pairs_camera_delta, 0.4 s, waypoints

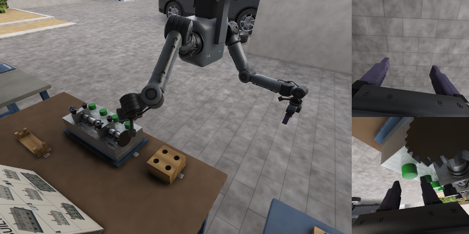R -215 8 843, -30 24 92, -90 25 -36, 45. L 759 12 1277, -1 79 61, 67 -45 59, 94. Base. Camera 1526, 1 -79 -61

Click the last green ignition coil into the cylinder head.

R: position x=+39 y=-75 z=+16 rotation rx=-4.9 ry=+1.3 rz=-2.0 | L: position x=+0 y=+0 z=+0 | base forward=+0 left=+0 turn_left=+0.0
